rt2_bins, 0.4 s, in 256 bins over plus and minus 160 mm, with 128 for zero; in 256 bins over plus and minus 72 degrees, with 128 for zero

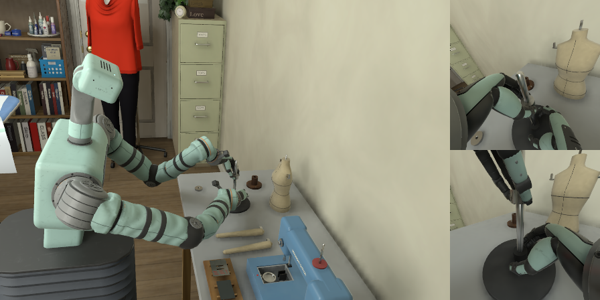R 585 185 28, -11 71 -70, 96 26 11, 46, tips 13 10 105, 18 69 105, 4 69 105. L 585 189 131, 47 -27 -84, -51 -86 0, 20, tips 12 -24 104, 17 -56 105, 3 -56 105. Base. Camera 230 -1057 860, 22 88 -43, 98 -21 6

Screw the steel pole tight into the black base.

0 128 129 128 128 128 128 119 128 128 128 128 128 128 128 128 128 127 129 127 127 129 42 240 128 129 128 128 128 128 128 128 128 128 128 128
